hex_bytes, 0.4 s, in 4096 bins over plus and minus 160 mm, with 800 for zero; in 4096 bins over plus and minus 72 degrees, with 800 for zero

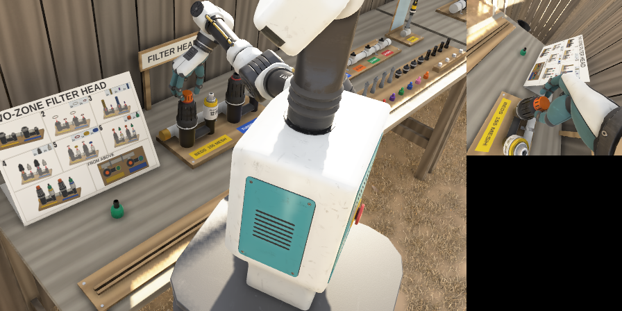R -84 773 1187, -1 100 0, -81 0 -58, 39, tips 15 20 124, 24 74 125, 6 73 125, -10 41 66, -21 39 60. Base. Camera 987, 4 65 76, 100 -6 0

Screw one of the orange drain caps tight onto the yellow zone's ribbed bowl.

7F47F980380A80F8F7B908018528008007BD800801817806800800800800800800800800800
